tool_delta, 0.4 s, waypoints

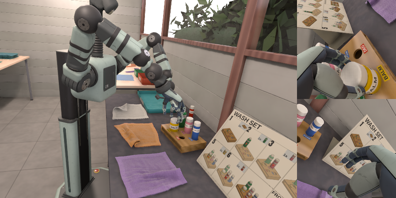R 129 324 733, 1 100 0, 100 -1 7, 49, tips 13 8 105, 20 70 105, 6 70 105, -8 34 55. L 194 470 962, 2 100 -2, -57 3 82, 43, tips 13 -9 104, 20 -64 105, 5 -64 105, -9 -36 47. Base. Camera 578, 3 34 94, 100 -8 0

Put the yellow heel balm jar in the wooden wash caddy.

R500500500500500500501t500500500i500500500m500500500r500500500 L500500509500500500485t501478496i499512498m500510497r500500500 B500500500
